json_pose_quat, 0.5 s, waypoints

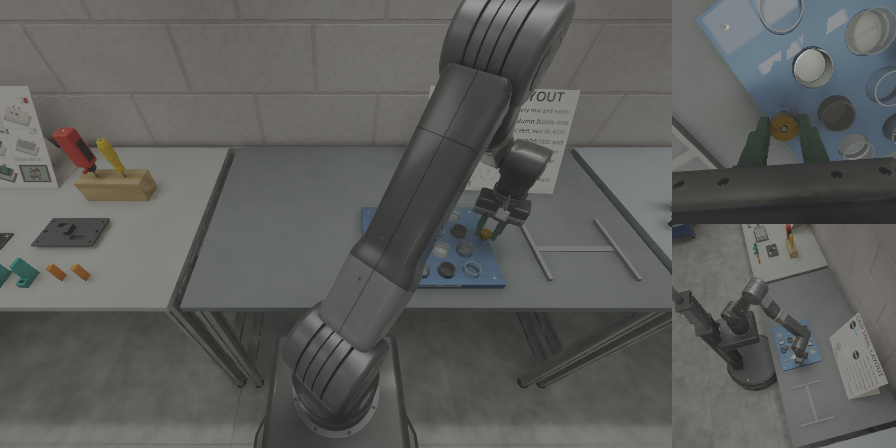R 414 -391 59, 0 0 -100, 45 89 0, 29. Base. Head 0 49. Camera -91 -2 670, 66 0 -75, 0 -100 0
{"arm": {"position": [0.414, -0.391, 0.059], "rotation": [0.000, -0.232, -0.973, 0.001], "gripper": 0.029}, "base": [0.000, 0.000, 0.000], "head": [-0.001, 0.851]}

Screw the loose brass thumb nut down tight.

{"arm": {"rotation": [0.001, -0.232, -0.973, 0.000], "gripper": 0.044}, "head": [-0.003, 0.850]}
